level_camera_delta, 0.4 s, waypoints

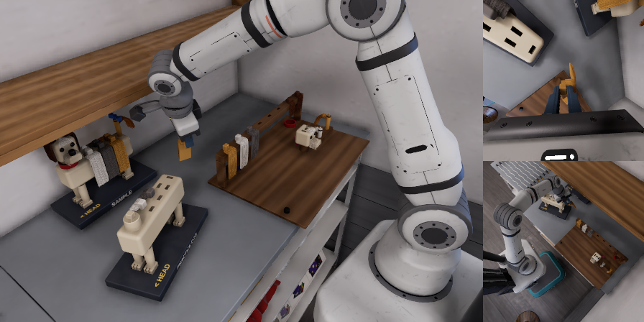R -145 468 723, 1 93 37, -44 -33 83, 13. Base. Camera 699, -1 60 80, 100 2 0

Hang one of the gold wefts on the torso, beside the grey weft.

R448522461491449489487 B500500500
